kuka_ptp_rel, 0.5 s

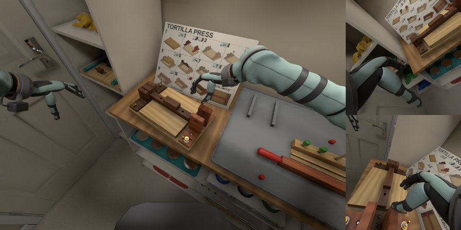R joints 65 59 -47 110 98 -68 57, 500 -87 158, -17 34 -92, 86 51 2, 45, tips 13 12 105, 20 68 106, 5 71 105. L joints 53 110 -47 127 105 -49 34, 432 337 179, 1 0 -100, -93 36 -1, 81, tips 13 10 103, 20 -88 105, 5 -90 105. Torso joints 240. Base. Camera 141 1 508, 61 1 -79, 1 -100 0

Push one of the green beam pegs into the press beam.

R: PTP_REL {A1 -9.20, A2 25.69, A3 4.45, A4 19.21, A5 -10.14, A6 -2.09, A7 27.48}
R: GRIP(19.2)
R: SET_thumb({thumb_x 1.0, thumb_y 10.9, thumb_z -3.0})
R: SET_index({index_x -0.9, index_y -9.5, index_z -2.0})
R: SET_middle({middle_x 0.0, middle_y -8.9, middle_z -1.9})
L: PTP_REL {A1 0.23, A2 0.14, A3 0.19, A4 -0.01, A5 0.43, A6 -0.27, A7 -0.05}
SET_torso({t1 -1.7})
